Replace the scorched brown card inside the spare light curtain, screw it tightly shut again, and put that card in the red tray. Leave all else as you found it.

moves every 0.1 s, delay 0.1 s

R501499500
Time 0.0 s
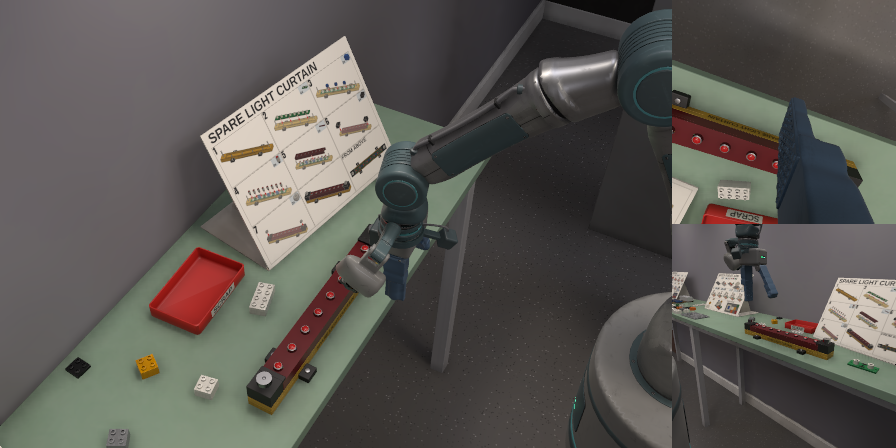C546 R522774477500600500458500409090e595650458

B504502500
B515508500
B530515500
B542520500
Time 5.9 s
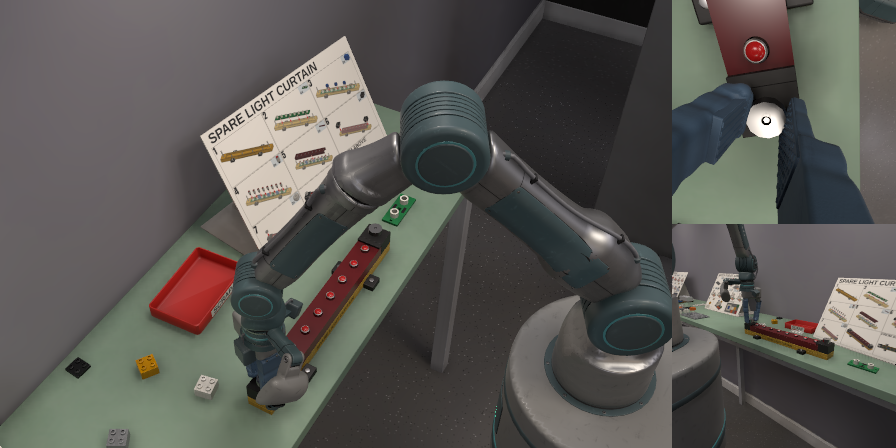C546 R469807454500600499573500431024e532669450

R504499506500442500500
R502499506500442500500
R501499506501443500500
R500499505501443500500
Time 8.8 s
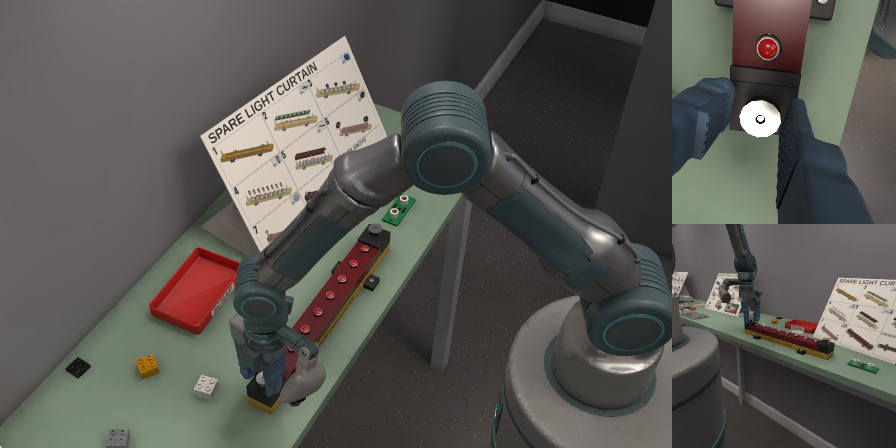C546 R470807453501600500570500429036e532669450

R494499497500559501500
R494499499500558501500
R493498502500558501500
R494498503500558501500
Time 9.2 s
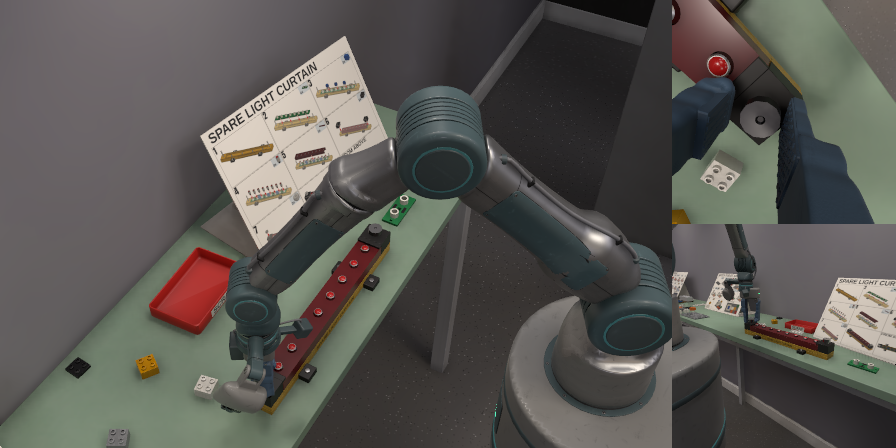C546 R467807452500600500483500401036e530671449

R495498505500558501500
R495499506500558501500
R496499507500559500500
R498499507500559500500
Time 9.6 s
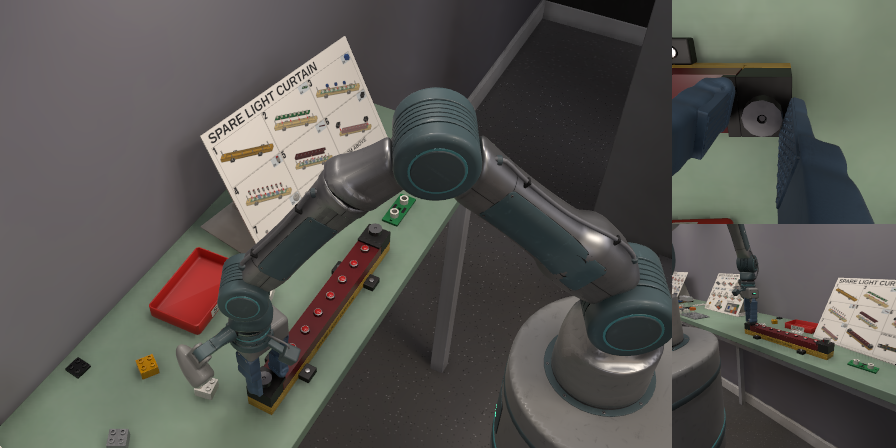C546 R464807454500600500421500439036e529672450

R500498508500558501500
R502498508501558501500
R503498508501558500500
R504499507500558500500
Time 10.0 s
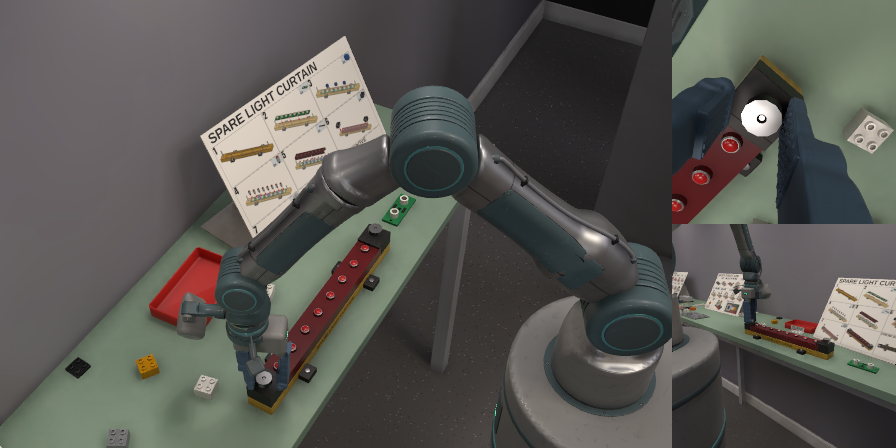C546 R464807457500600500404500529036e529672452

R506499507500558501500
R508499506501559500500
R507498503500546500500
R505499499500523500500
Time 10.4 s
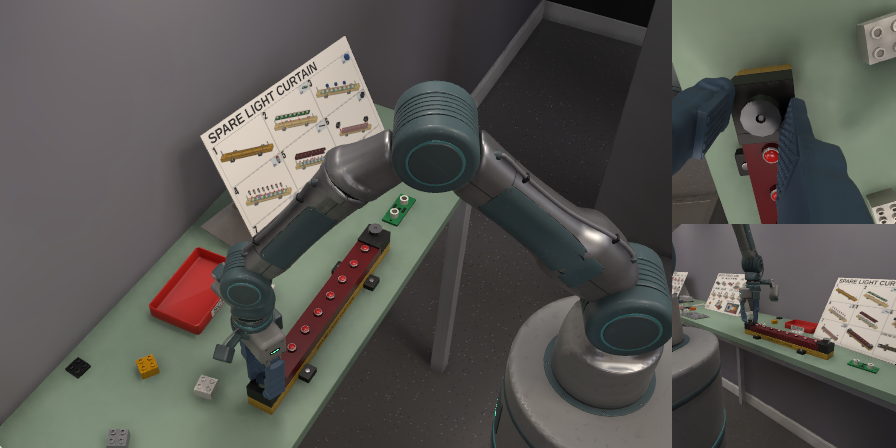C546 R465807459500600500449500586036e530671453

R503499498500506500464
hold
hold
hold
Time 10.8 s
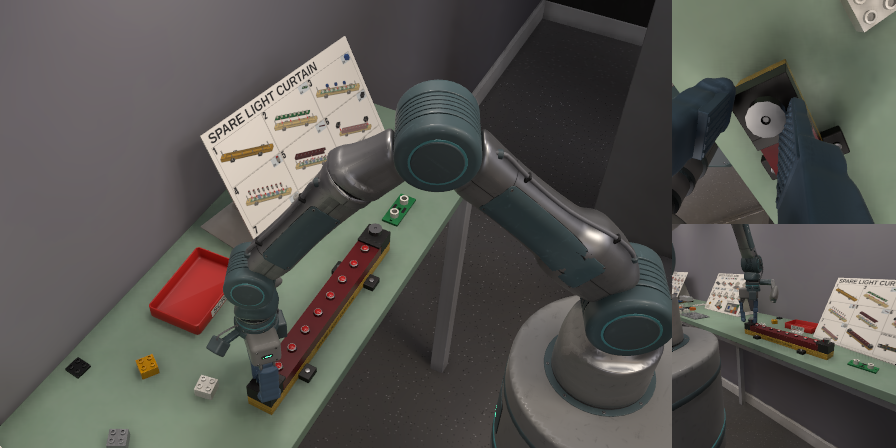C546 R466807459500600500468500595030e530671453

hold
hold
R500498500500487500500
R498498498499465500500
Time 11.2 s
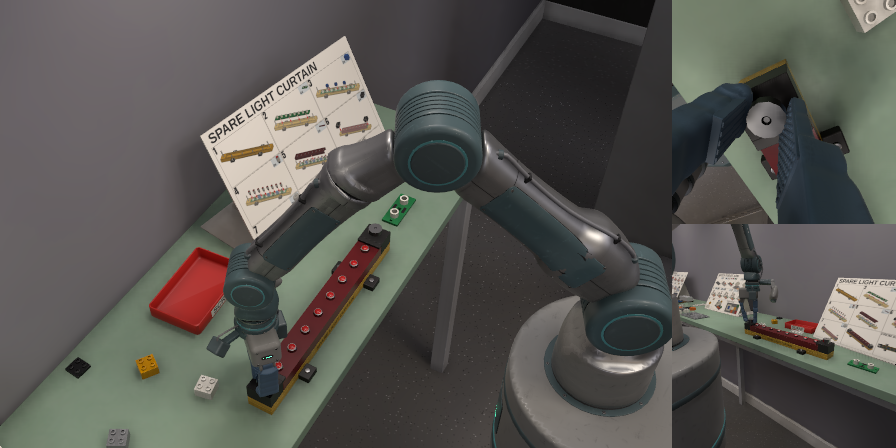C546 R466807459500600500467500595024e530671453

R497498497499448500500
R497498496499442500500
R498498495499442500500
R500498494499442499500
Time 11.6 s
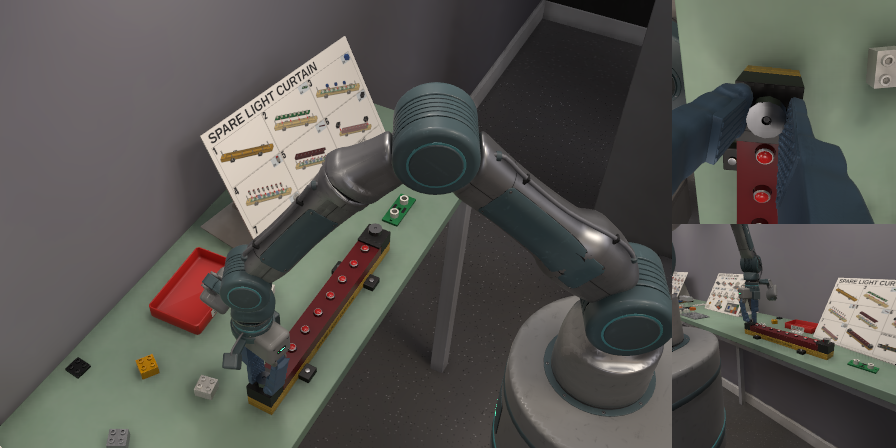C546 R465807458500600500412500547024e529672452

R501498494500442499500
R502498494500442499500
R503498494499442499500
R505498495499441499500
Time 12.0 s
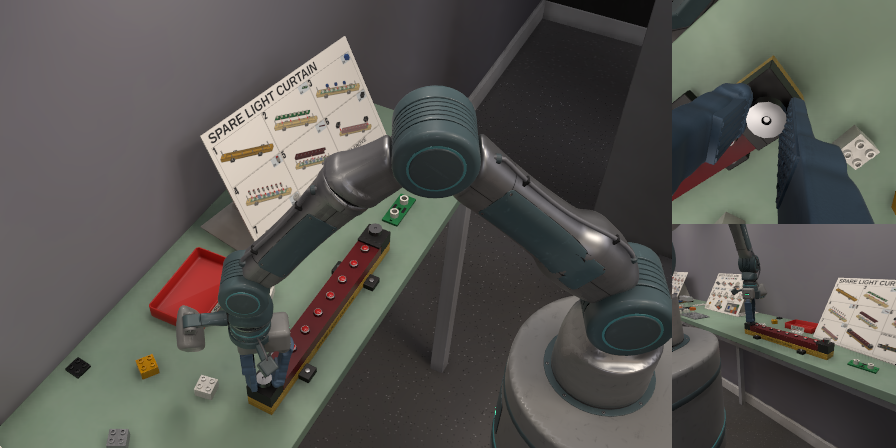C546 R464807455500600501403500476024e529672451

R506498496499441499500
R507498497500442499500
R507498498500442499500
R508498499500442499500
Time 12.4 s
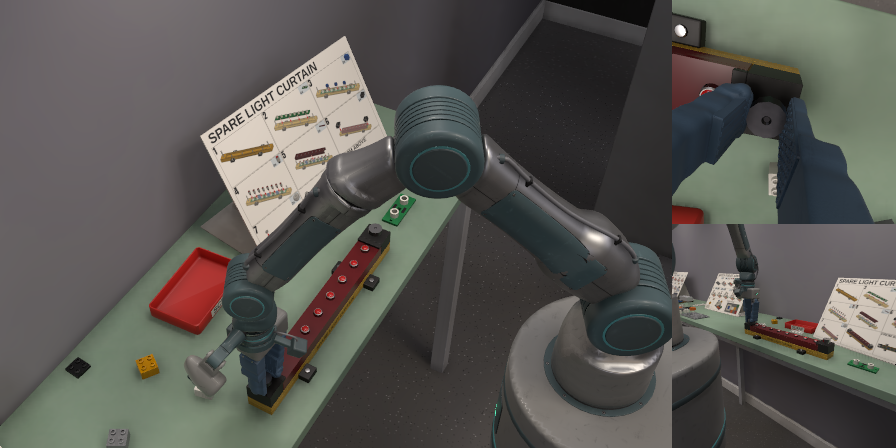C546 R466807453499600500454500411024e530671450

R508498500500442499500
R508498502500442499500
R508498503501441499500
R507498504501441499500
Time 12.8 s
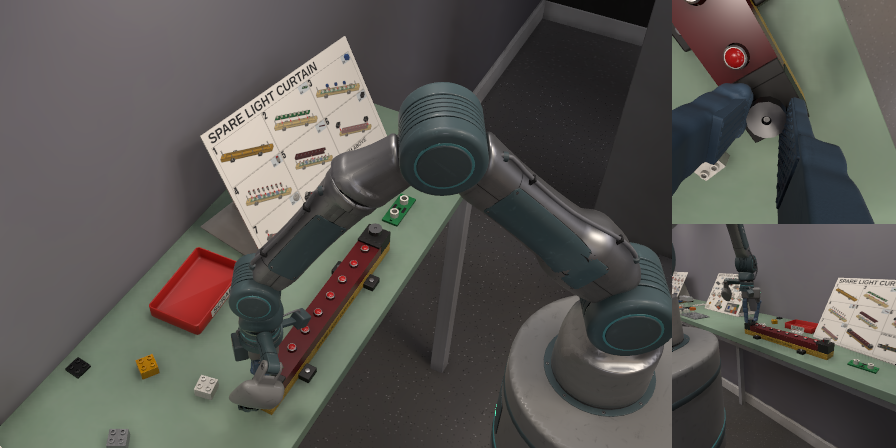C546 R468807453499600499545500411024e532669450

R506498505501442499500
R505498506501442499500
R504498507501442499500
R502498507501441500500
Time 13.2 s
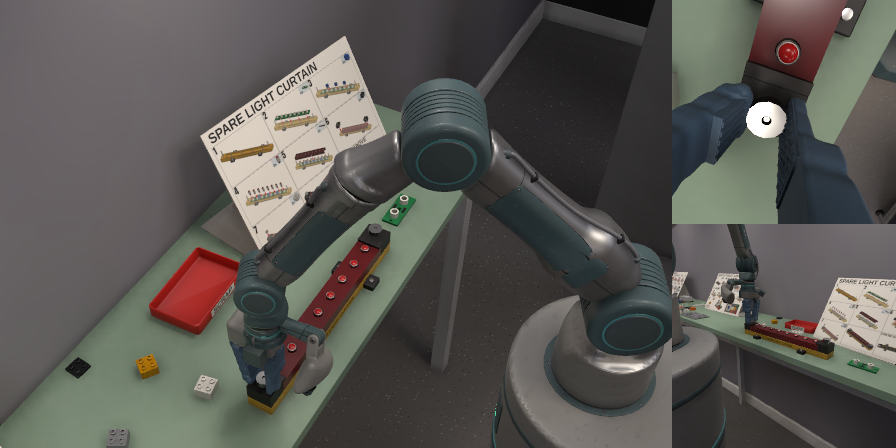C546 R470807455500600499594500465024e532669451

R501498507501441500500
R500498506501442500500
R498498506501442500500
R497498505501442500500
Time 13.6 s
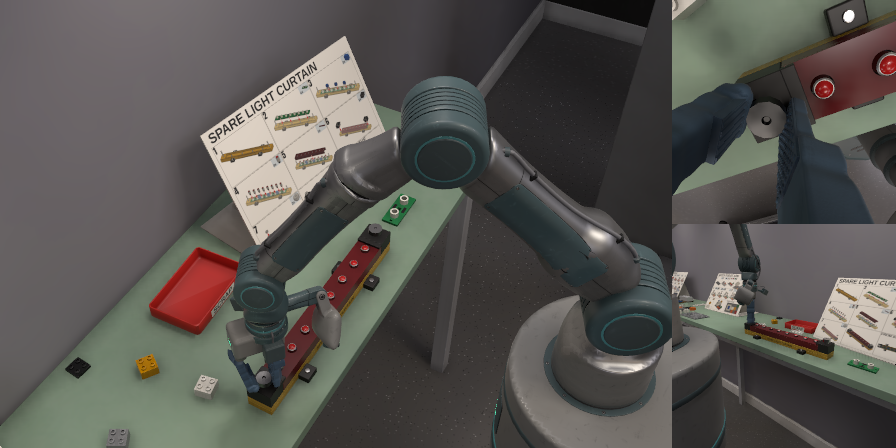C546 R470807458500600499583500556024e532669452

R498498504500454500500
R499498502500476500500
hold
hold
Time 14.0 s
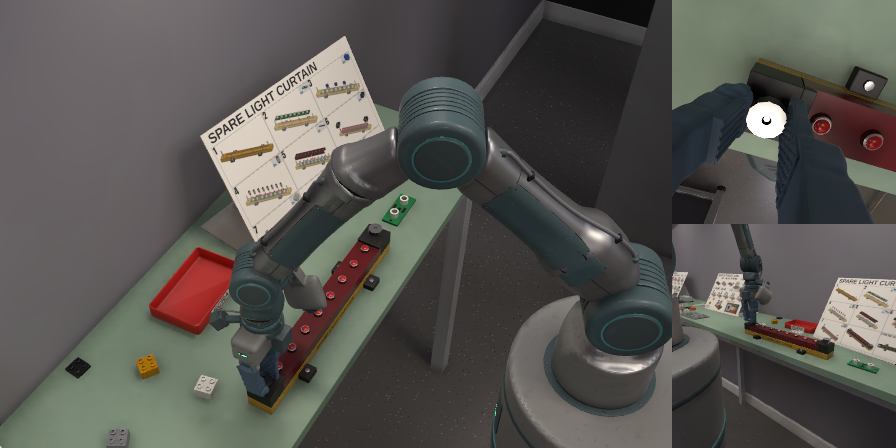C546 R469807459500600500543500590024e531670453

hold
R501498500500501500512
hold
hold
hold
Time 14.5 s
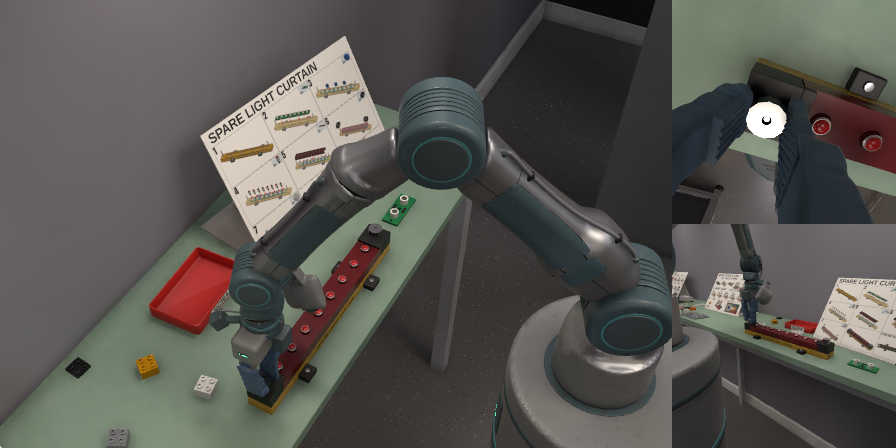C546 R469807459500600500544500590025e531670453

hold
hold
R502499501
R503499503
R504499502500512501500
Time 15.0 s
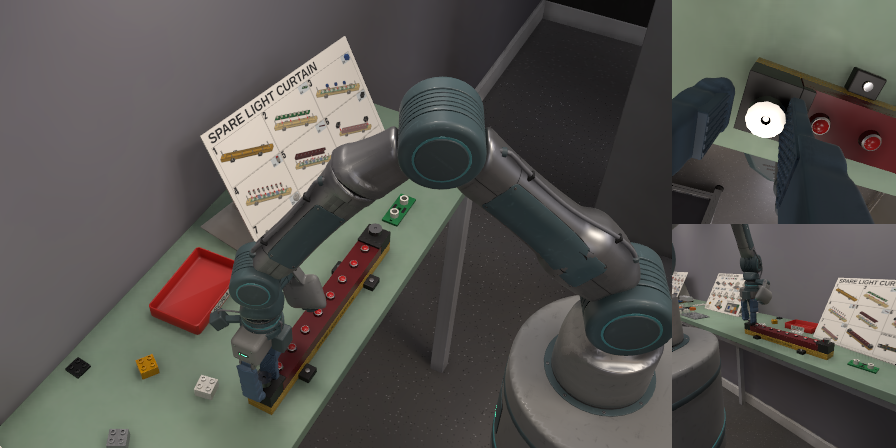C546 R469807459501600500544500590036e531670453

R506499499500535501500
R507499496500552500500
R507499494500558500500
R505499493500558500500
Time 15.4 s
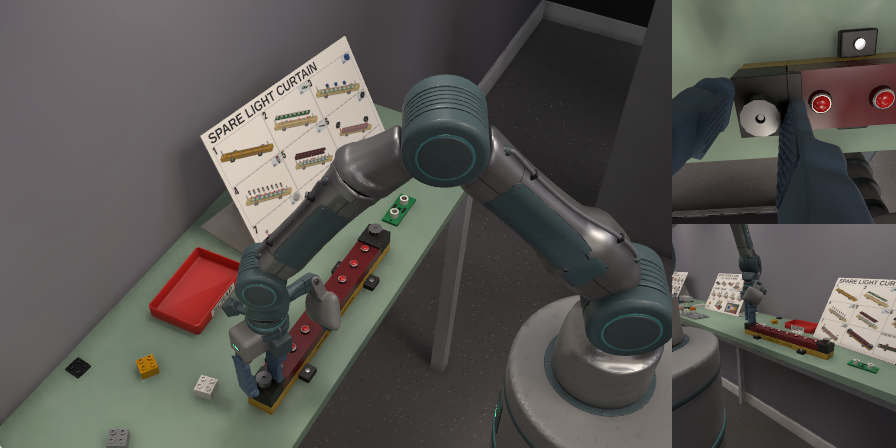C546 R471807458500600500589500546036e532669452

R503499493500558500500
R501498493500559500500
R499498493500559500500
R498498493500558500500
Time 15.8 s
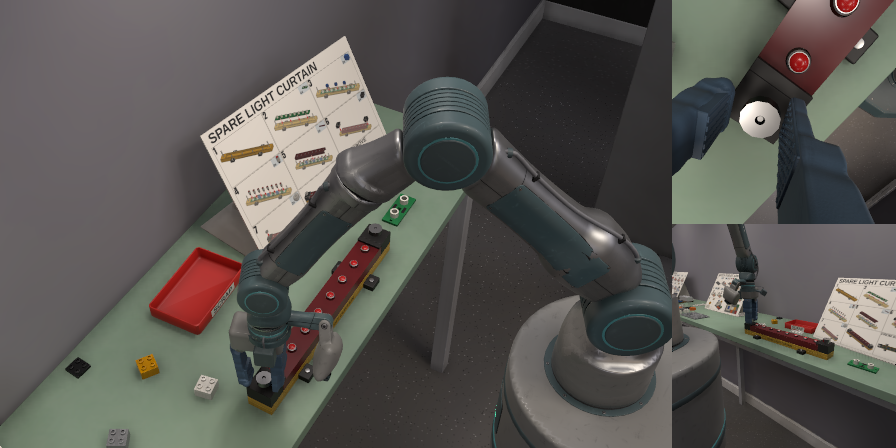C546 R471807455500600500593500464036e532669450

R497499494500558500500
R496499495500558500500
R494499497500559501500
R494499498500559501500
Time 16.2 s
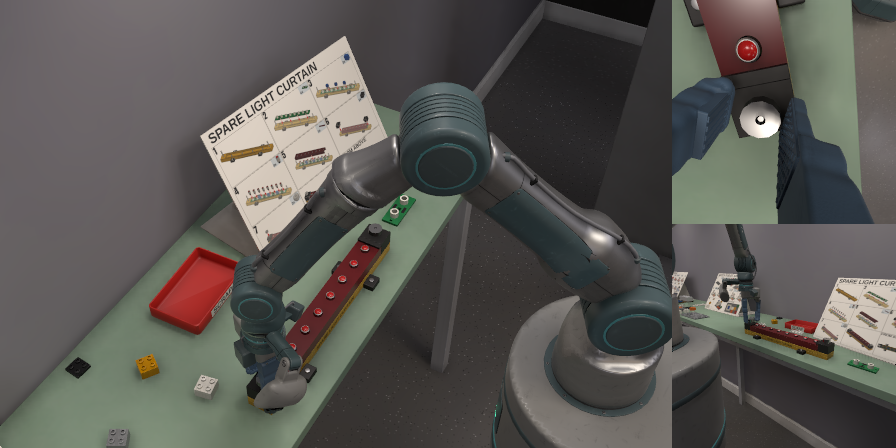C546 R469807452501600500535500406036e531670449

R494499499500558501500
R493498501500558501500
R494498503500558501500
R495498505500558501500
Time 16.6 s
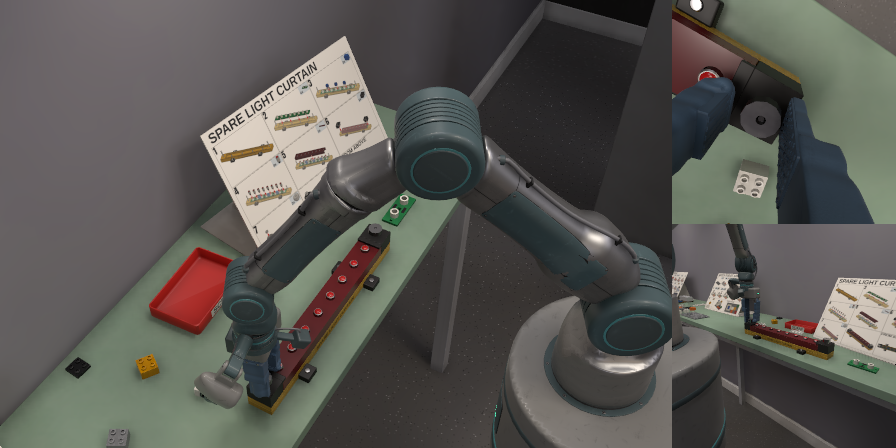C546 R466807452500600500463500407036e530671449

R495499506500558500500
R496499507500559500500
R498499507500559501500
R500498508501558501500
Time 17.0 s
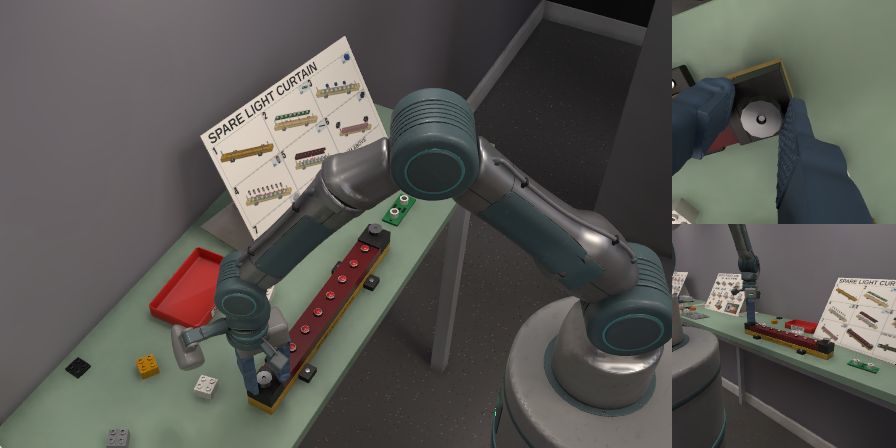C546 R463807455500600500403500477036e529672451

R502498508501558500500
R503499508500558500500
R505499507500558501500
R506498507501558501500
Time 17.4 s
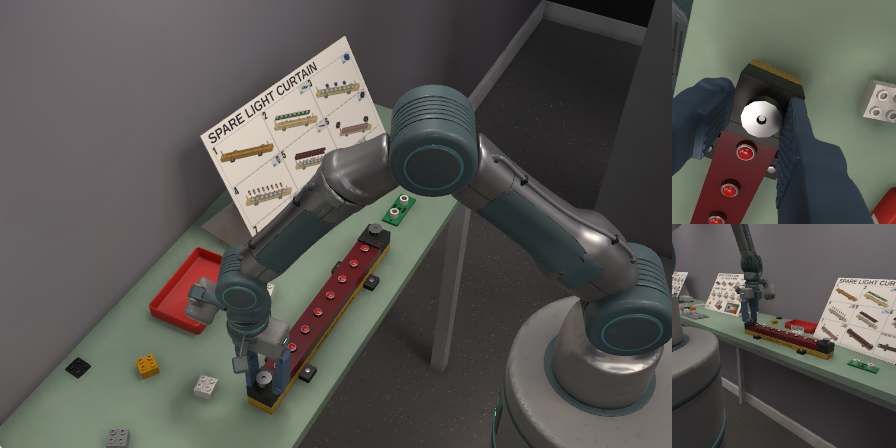C546 R464807458500600499418500557036e529672453

R507498506501559500500
R507499503500546500500
R505499499500523500500
R503498498500506500464
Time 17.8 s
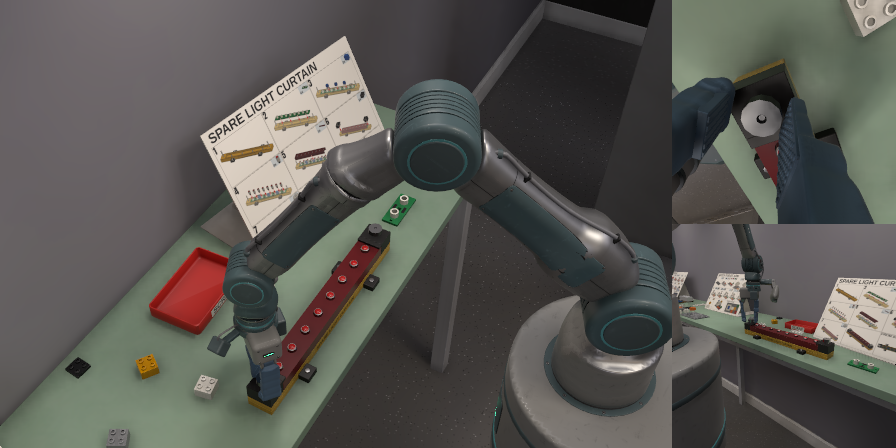C546 R466807459500600500467500594036e530671453

hold
R502499500
hold
hold
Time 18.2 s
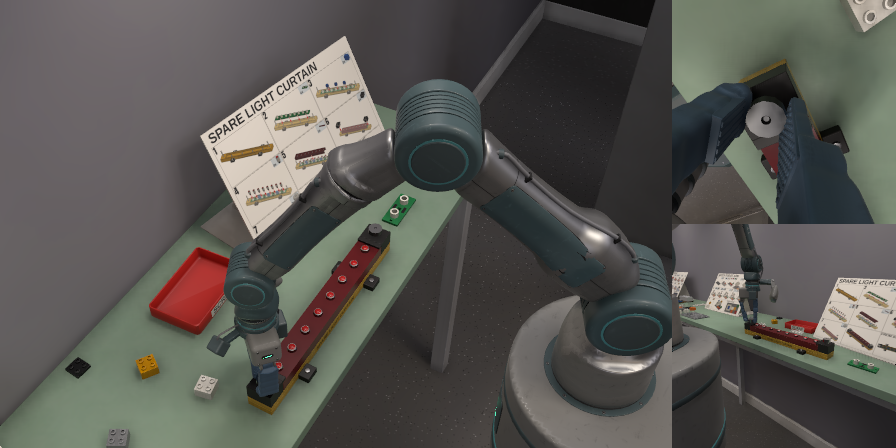C546 R466807459500600500468500595024e530671453

hold
R500499500499487500500
R498499498499465499500
R497499497499448499500
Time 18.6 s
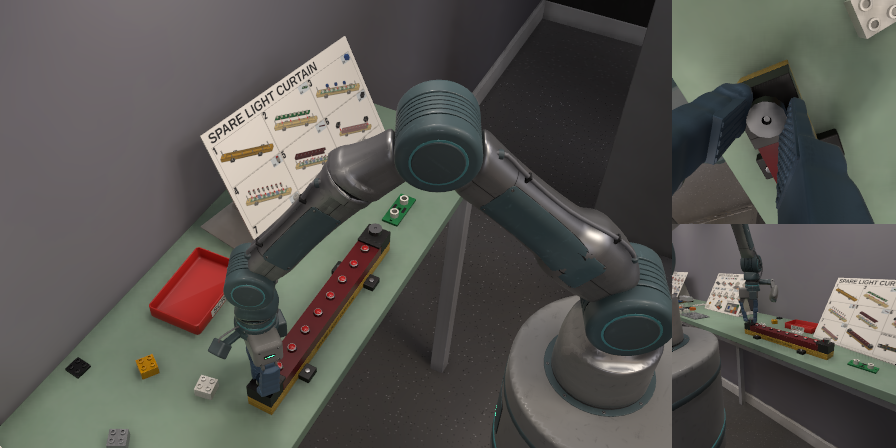C546 R466807459500600500455499590024e530671453

R497499496499442500500
R498499495499442500500
R500499494499442500500
R501499494499442500500
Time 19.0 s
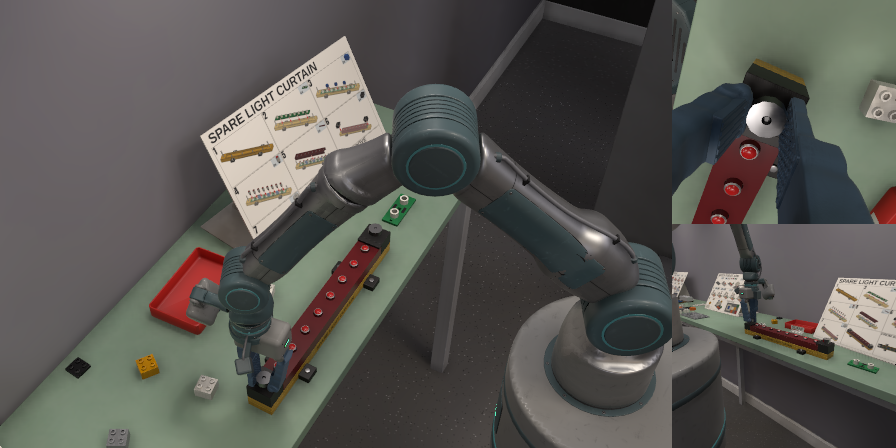C546 R464807457500600501404500528024e529672452

R502499494499442499500
R504499494499442499500
R505499495499441499500
R506499496499441499500
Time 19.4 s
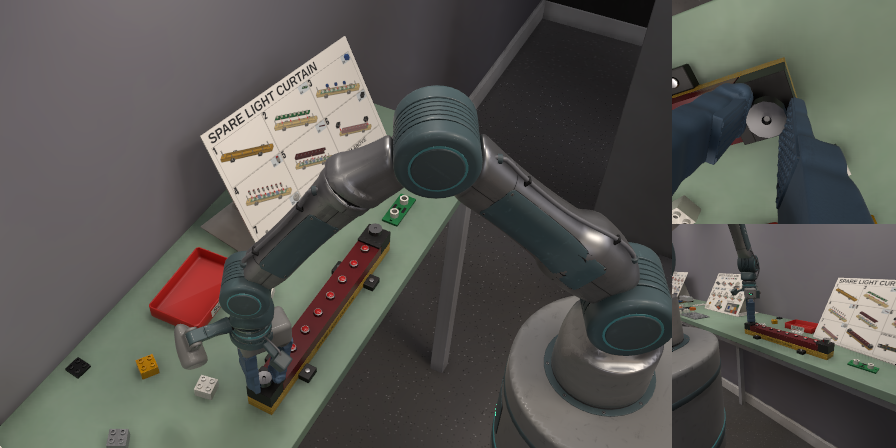C546 R465807454499600500422500438024e530671450

R507499497500442499500
R508499498500442499500
R508499499500442498500
R509499500500442498500
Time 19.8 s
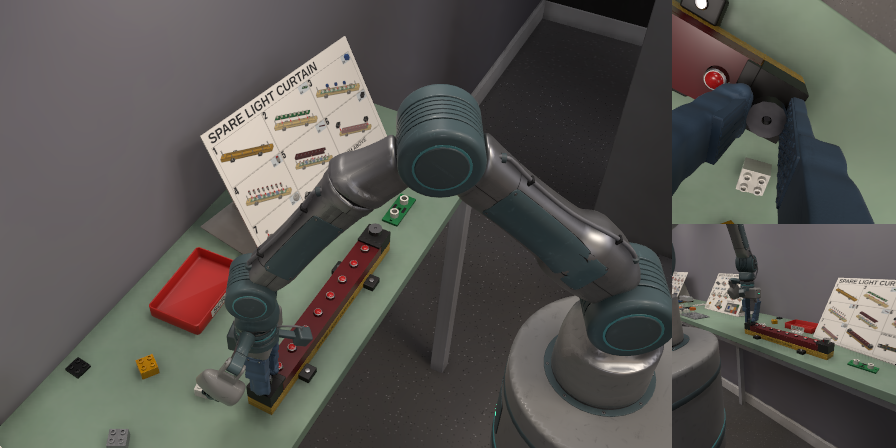C546 R466807453499600500484500401024e531670450

R508499502500442499500
R508499503500441499500
R507499504500441499500
R506499505501442499500
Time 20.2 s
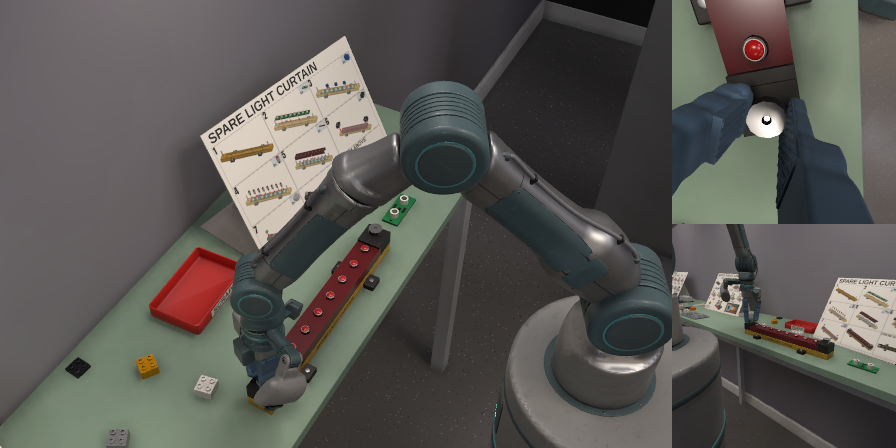C546 R469807454500600499571500430024e532669450

R505499506501442499500
R504499507500442500500
R503499507500442500500
R501499507501442500500
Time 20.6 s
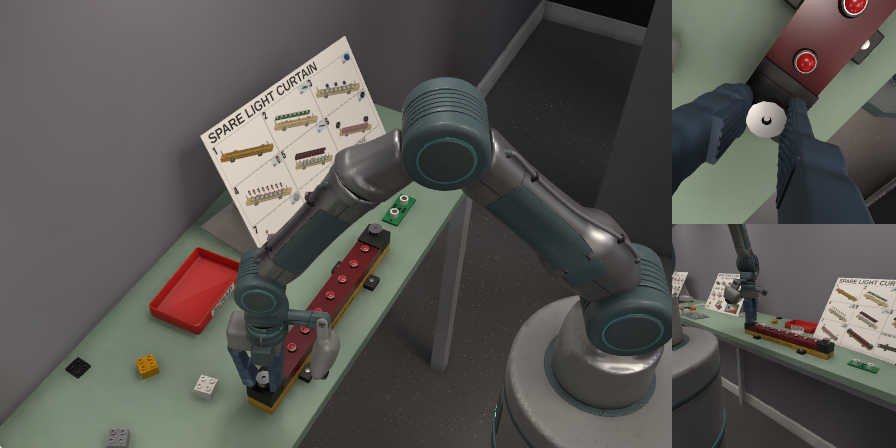C546 R470807456500600499600500496024e532669451

R500499507501441500500
R499499506501441500500
R498499505501442500500
R498499504501454500500
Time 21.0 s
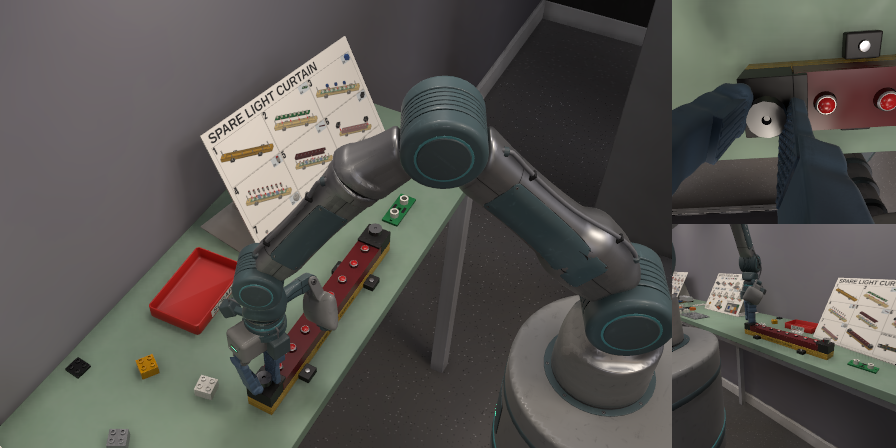C546 R469807458500600499562500579024e532669453

R499499502501476500500
hold
hold
R501499501500500500512
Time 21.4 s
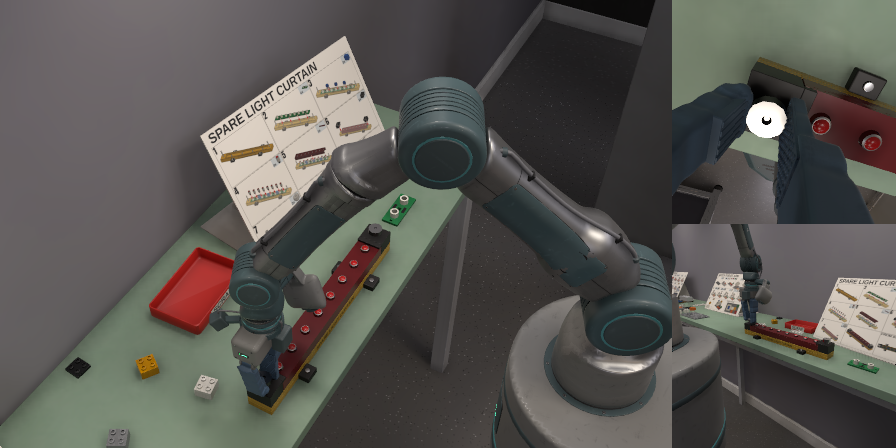C546 R469807459500600500544500590024e531670453

hold
hold
hold
hold
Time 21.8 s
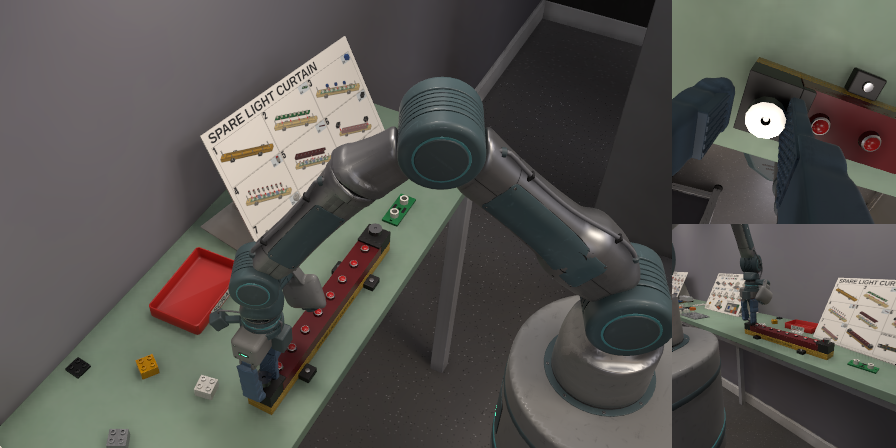C546 R469807459501600500544500590036e531670453

R502498502
R504498503500504501500
R506498501500524501500
R507499497500545500500
R506499494500556500500
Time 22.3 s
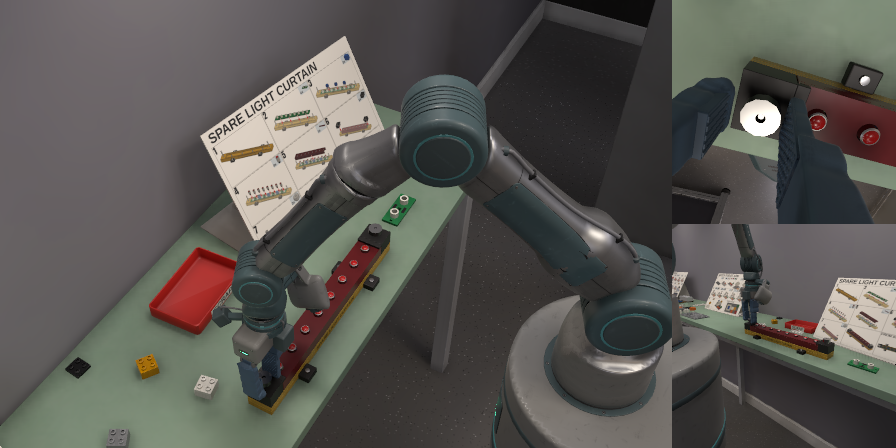C546 R470807459500600500555500583036e532669453

R505499493500558500500
R504498493500559500500
R502499493500559500500
R500499493500558500500
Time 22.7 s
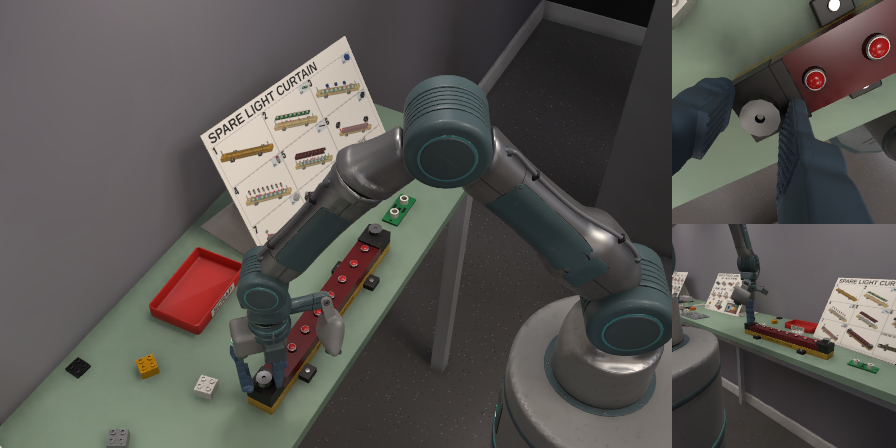C546 R471807457500600500599500516036e533668452

R499499493500558500500
R498498494500559500500
R496498495500559500500
R495499496500558501500
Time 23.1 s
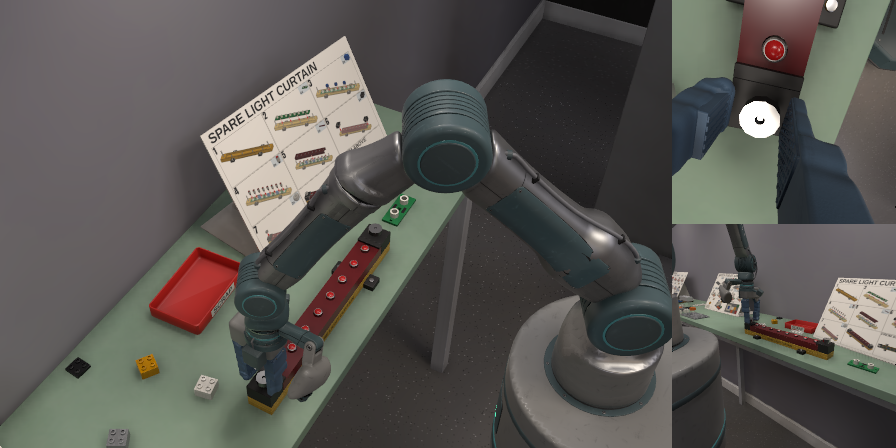C546 R470807453501600500570500429036e532669450

R494499497500558501500
R494499498500558501500
R493498500500558501500
R493498502500558501500
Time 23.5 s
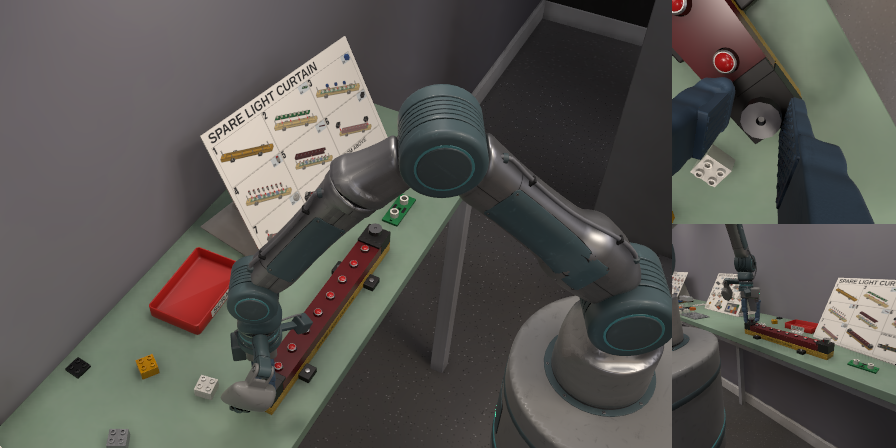C546 R468807452500600500504500400036e531670449

R494498504500559500500
R495499505500559500500
R496499506500558501500
R498499507500558501500
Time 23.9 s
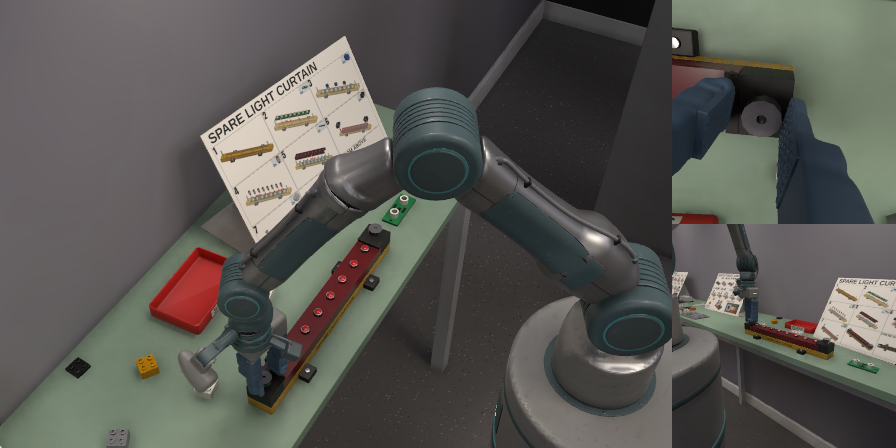C546 R464807453501600500428500431036e529672450

R499498508500558501500
R501499509501559500500
R502499508501559500500
R504499507500558500500
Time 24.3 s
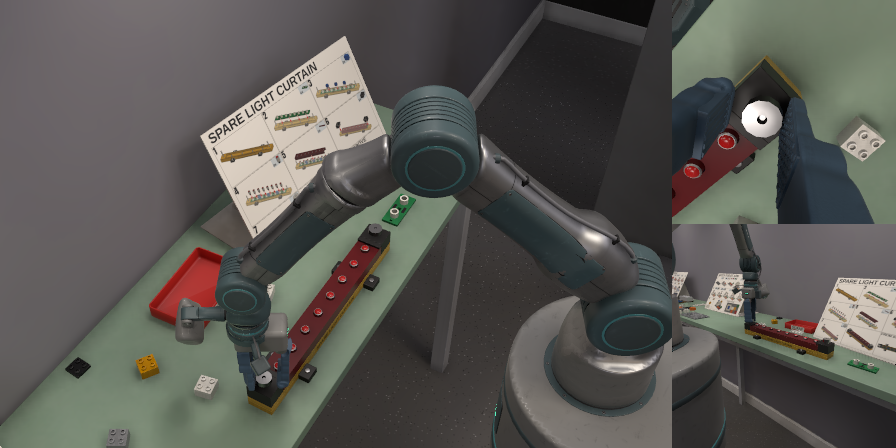C546 R464807457500600500402500519036e529672452

R505498507500558501500
R507498507501558500500
R508498505501554500500
R506499501500535500500
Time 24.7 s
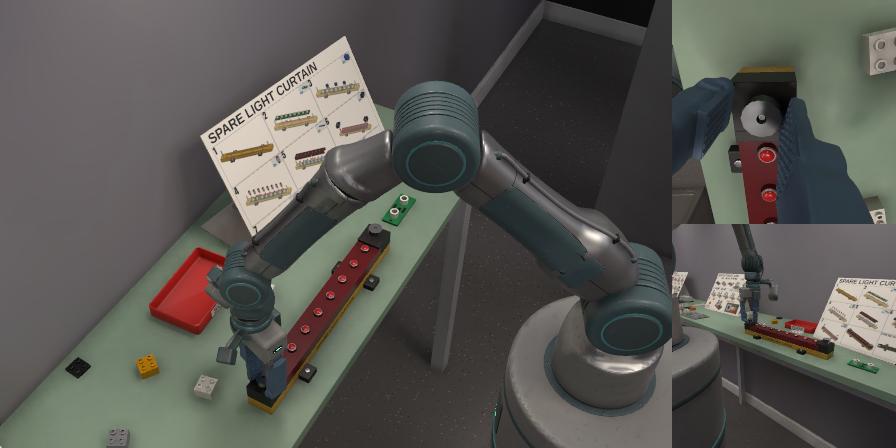C546 R465807459500600500440500580036e530671453

R504499498500514500464
hold
hold
hold
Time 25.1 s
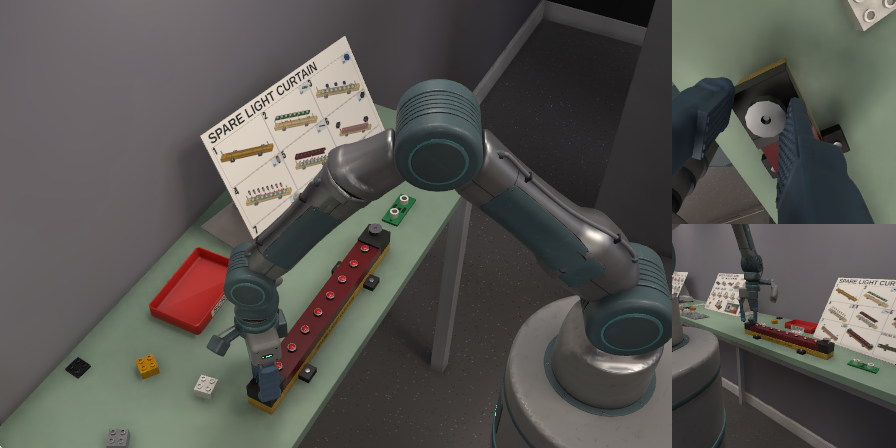C546 R466807459500600500468500595030e530671453

hold
hold
R501498500499496500500
R499498499499476500500
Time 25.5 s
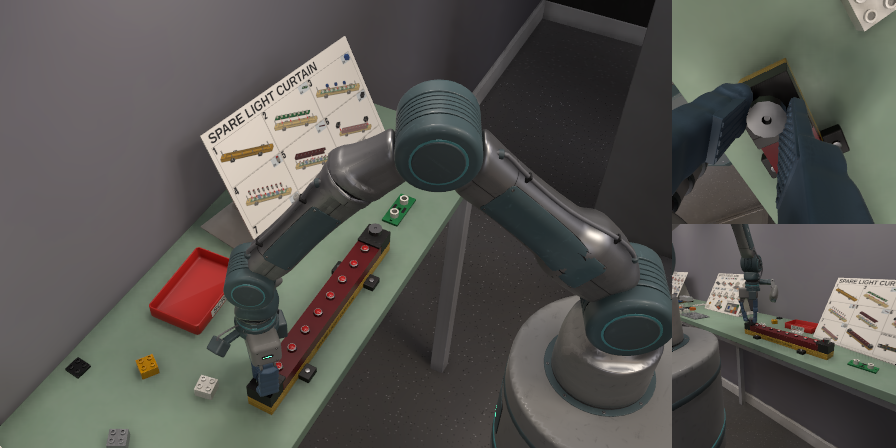C546 R466807459500600501468500595024e530671453

R497498497499455500500
R497498496499444500500
R498498495499442500500
R499498494499442500500
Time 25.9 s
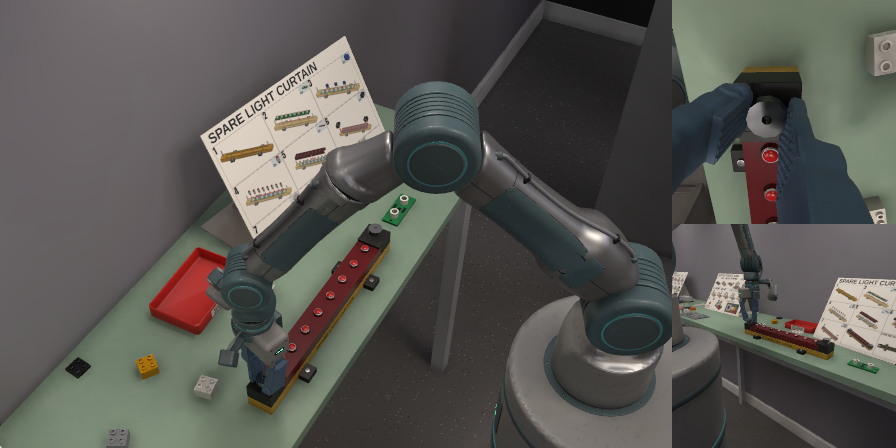C546 R465807458500600501424500565024e530671452

R500498494499442499500
R502498493499441499500
R503498493499441499500
R505498494499442499500
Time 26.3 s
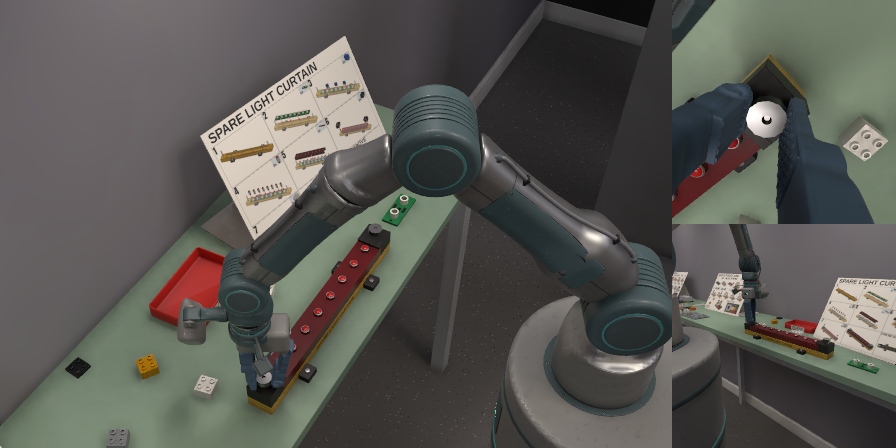C546 R464807456499600501401500486024e530671451

R506498495499442499500
R507498496500442499500
R508498497500442499500
R509498498500442499500
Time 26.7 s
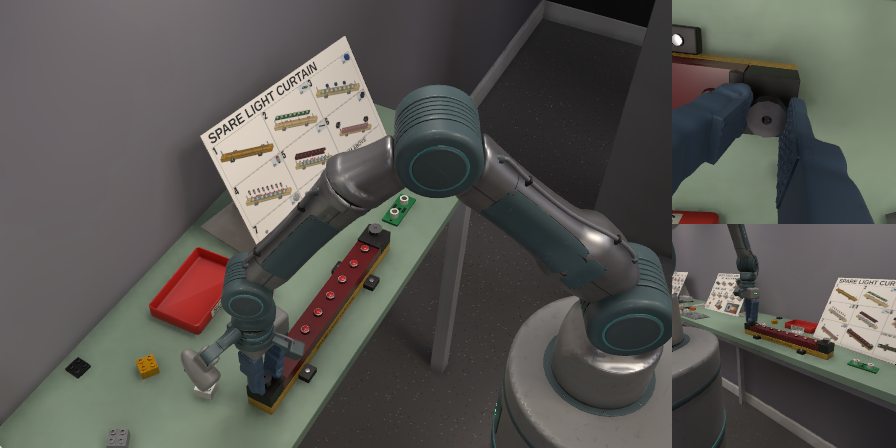C546 R465807454499600500445500417024e530671450

R509498499500442499500
R509498501500442498500
R509498502501442499500
R508498504501442499500
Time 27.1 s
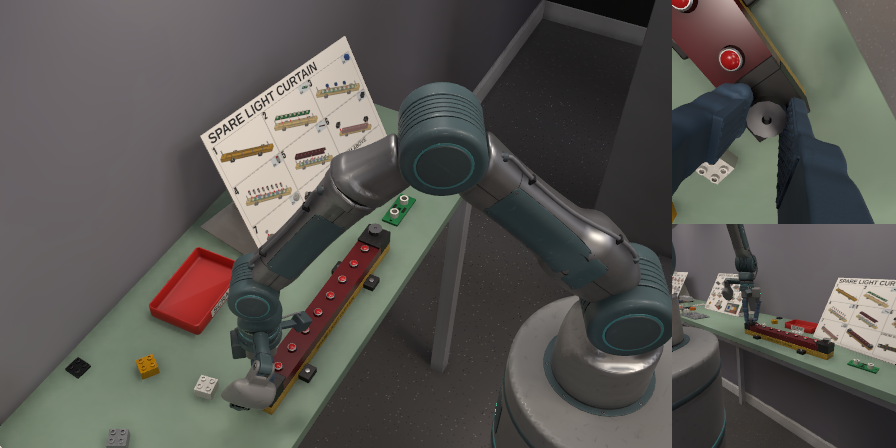C546 R468807453499600499536500407024e532669450

R508498505501442499500
R506498506501441499500
R505498507501441499500
R504498507501442500500
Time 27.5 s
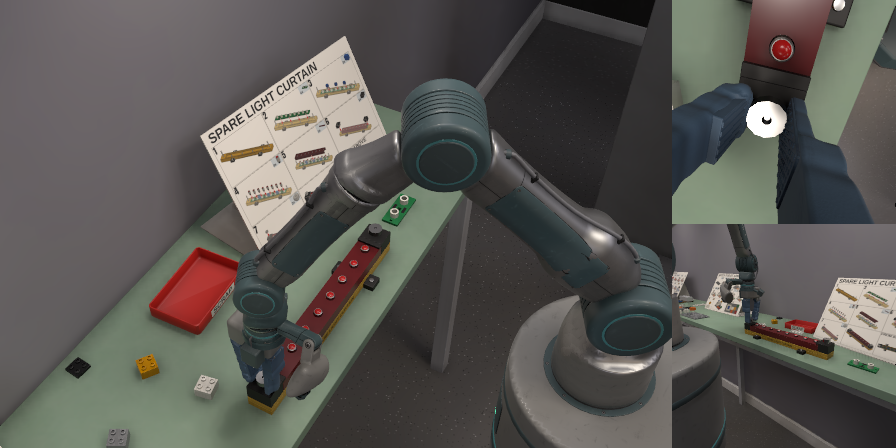C546 R470807454500600499590500456024e532669451

R502498507501442500500
R501498507501442500500
R499498507501442500500
R498498506501442500500
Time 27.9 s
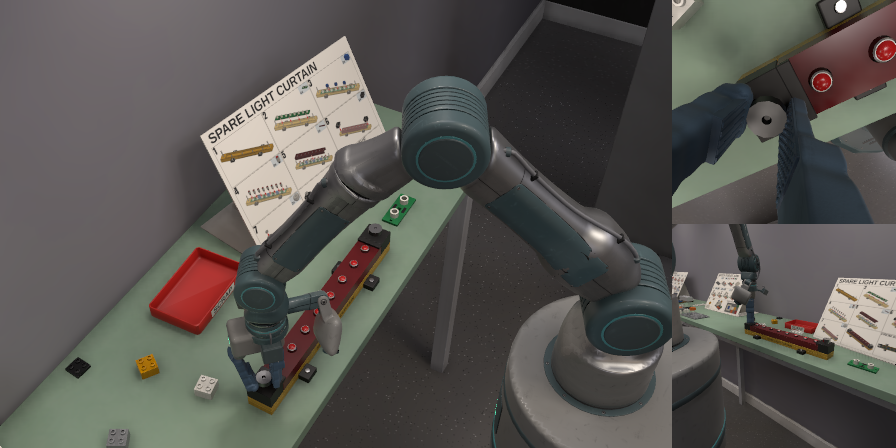C546 R470807457500600499588500547024e532669452

R497498505500446500500
R498498503500465500500
hold
R501498501501498501500
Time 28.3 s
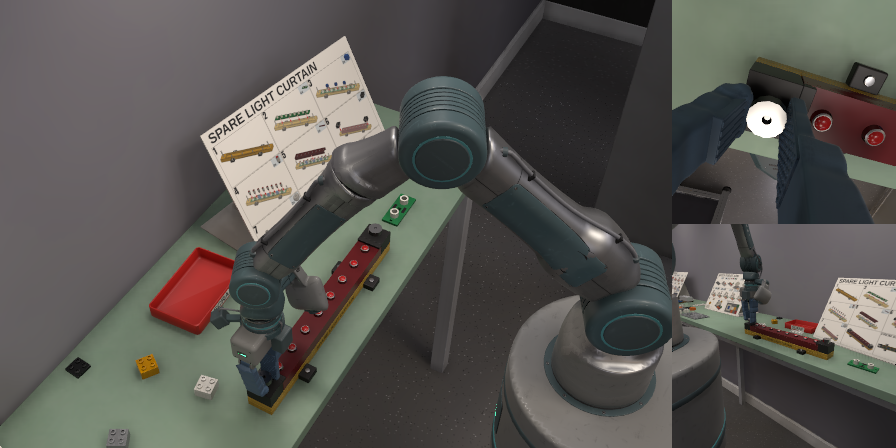C546 R469807459501600499545500589024e531670453

hold
hold
R501498501500500500500
hold
R501498501500500500512
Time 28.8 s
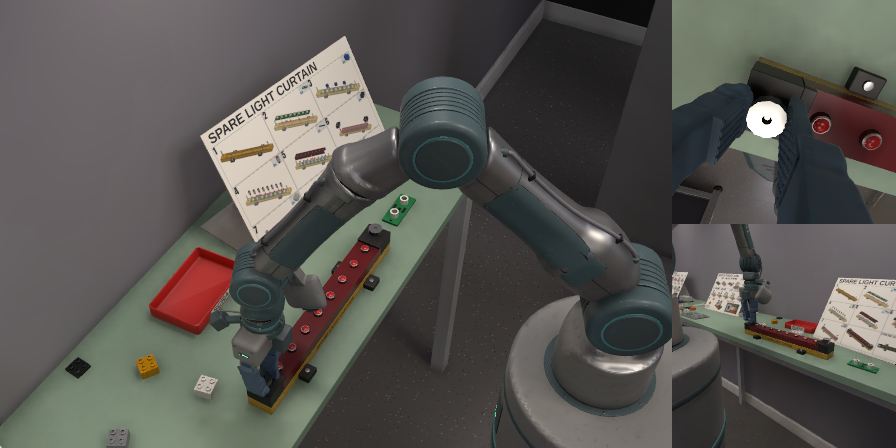C546 R469807459500600500544500590024e532670453

hold
hold
hold
R502499501
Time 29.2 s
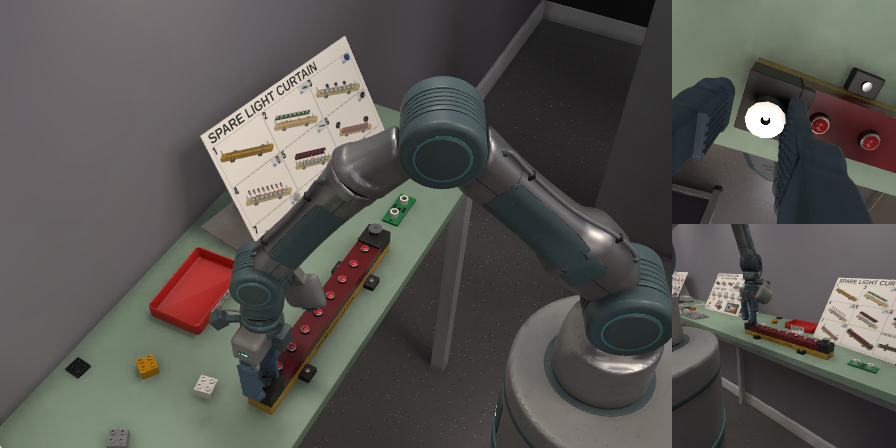C546 R469807459500600500544500590036e532670453

R503499502
R505498502500513500500
R506498499500535500500
R507499496500552501500
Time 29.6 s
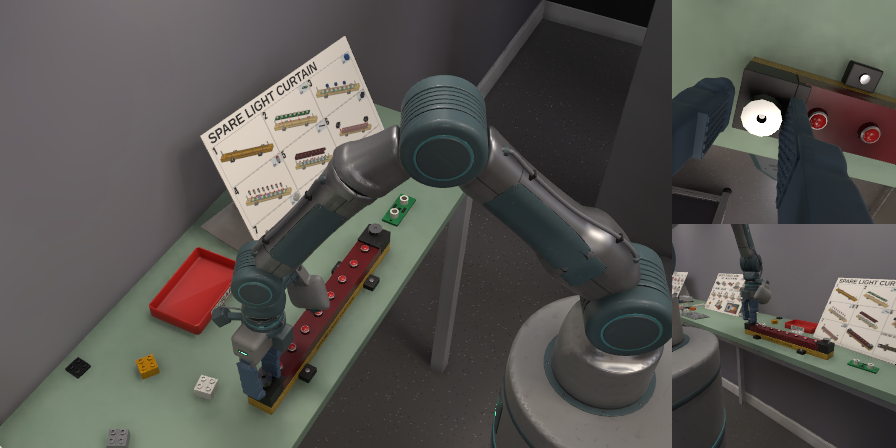C546 R469806459500600500555500584036e532669453

R506499494500558501500
R505498493500559500500
R503498493500558500500
R501499492500558500500
